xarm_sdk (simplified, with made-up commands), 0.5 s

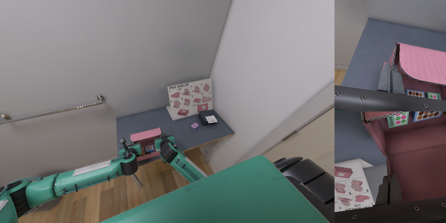R 524 -125 920, 84 -6 -53, 7 100 0, 2. L 533 68 920, 84 -3 -54, -3 -100 1, 2. Base. Camera 131 -27 1556, 66 -23 -72, -33 -94 0
right.set_servo_cartesian([523.9, -124.8, 919.8, 179.6, 57.7, 175.7])
right.set_gripper_position(15)
left.set_servo_cartesian([533.0, 67.8, 919.6, 178.6, -57.5, -0.6])
left.set_gripper_position(15)
base.move(0.0, 0.0, 0.0)

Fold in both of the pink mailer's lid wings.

right.set_servo_cartesian([496.2, -123.2, 884.8, 165.8, 84.6, 161.6])
right.set_gripper_position(3)
left.set_servo_cartesian([505.5, 70.0, 883.8, 162.3, -84.1, 16.0])
left.set_gripper_position(0)
base.move(0.1, 0.1, 0.0)
